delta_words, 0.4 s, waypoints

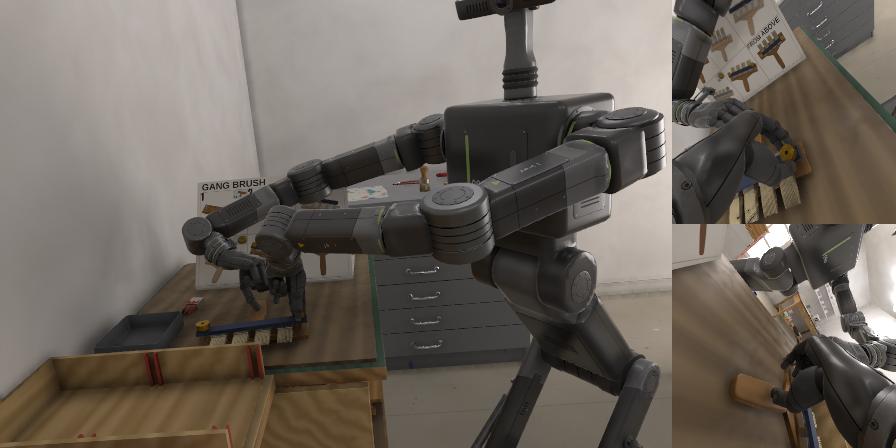R -200 428 1016, 24 88 -40, 94 -32 -15, 19, tips 14 23 124, 15 71 125, 6 43 74, -10 40 66, -22 39 60. L -118 412 919, -1 100 0, 13 0 -99, 22, tips 14 -28 124, 24 -65 126, 6 -65 125, -10 -41 56, -22 -42 51. Base. Camera 473, -3 25 97, 100 10 0

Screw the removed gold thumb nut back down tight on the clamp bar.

R right 1 down 6 tipright 1 open 14t503487501i500500500m500500500r500500500l500500500 L right 1 down 1 near 1 ccw 37 open 11t501505500i499493499m501493499r500501504l500501503 B500500500
